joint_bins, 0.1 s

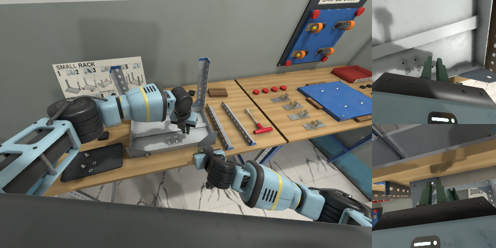R joints 55 28 -75 116 0 -76 65, 459 -40 40, 72 20 -66, -29 96 -2, 12. L joints 93 13 -94 70 79 -73 -133, 556 41 49, 7 -9 -99, -21 -98 7, 12. Torso joints 477. Base. Head 5 49. Camera 142 7 575, 66 5 -75, 8 -100 0

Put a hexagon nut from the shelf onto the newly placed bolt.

128 128 128 128 128 128 128 0 123 122 137 116 135 133 133 6 128 128 128 128 128 128
